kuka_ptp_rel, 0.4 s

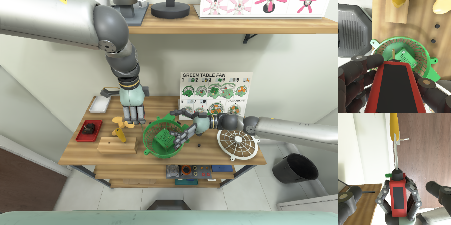R joints 69 59 -103 113 5 34 -30, 451 -18 247, 1 100 -6, -100 1 -1, 82, tips 0 -52 145, 23 99 132, 0 48 147, -23 99 132. L joints 132 27 -118 120 -66 28 0, 450 118 306, 1 1 -100, 100 2 1, 35, tips 0 26 144, 23 -23 146, 0 -27 146, -23 -26 146. Torso joints 776. Base. Head 0 50. Camera 132 0 698, 64 0 -77, 0 -100 0

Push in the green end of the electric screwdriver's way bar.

R: PTP_REL {A1 0.10, A2 0.02, A3 0.03, A4 0.19, A5 -0.08, A6 -0.18, A7 0.04}
R: GRIP(84.1)
L: PTP_REL {A1 -4.84, A2 -8.03, A3 1.65, A4 -3.13, A5 2.69, A6 -3.39, A7 5.91}
L: GRIP(20.3)
